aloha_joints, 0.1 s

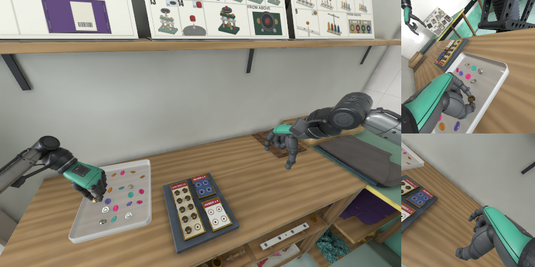R joints 52 76 -36 119 72 -69 23, 491 -288 201, 0 -1 -100, 97 26 0, 49, tips 15 3 125, 15 91 125, 6 43 74, -10 40 66, -22 39 60. L joints 56 43 -40 60 93 -97 -98, 519 314 30, 0 1 -100, 26 97 0, 8, tips 15 -30 124, 15 -62 125, 7 -43 72, -10 -40 64, -22 -39 58. Torso joints 248. Base. Head -6 26. Camera 146 -9 521, 83 -9 -54, -10 -99 1
[0.984, 0.754, -0.705, 1.048, 1.615, -1.700, -1.713, 0.08, 0.015, -0.030, 0.124, 0.015, -0.062, 0.125, 0.007, -0.043, 0.072, -0.010, -0.040, 0.064, -0.022, -0.039, 0.058, 0.913, 1.330, -0.634, 2.078, 1.252, -1.210, 0.408, 0.51, 0.015, 0.003, 0.125, 0.015, 0.091, 0.125, 0.006, 0.043, 0.074, -0.010, 0.040, 0.066, -0.022, 0.039, 0.060, 0.248, 0.000, 0.000, 0.000, -0.105, 0.455]

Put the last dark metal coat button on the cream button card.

[0.925, 0.810, -0.659, 1.229, 1.643, -1.645, -1.519, 0.05, 0.015, -0.032, 0.124, 0.015, -0.061, 0.126, 0.006, -0.043, 0.072, -0.010, -0.040, 0.064, -0.021, -0.039, 0.059, 0.913, 1.331, -0.634, 2.079, 1.253, -1.210, 0.408, 0.52, 0.015, 0.003, 0.125, 0.015, 0.091, 0.125, 0.006, 0.043, 0.073, -0.010, 0.040, 0.065, -0.021, 0.039, 0.060, 0.248, 0.000, 0.000, 0.000, -0.105, 0.455]
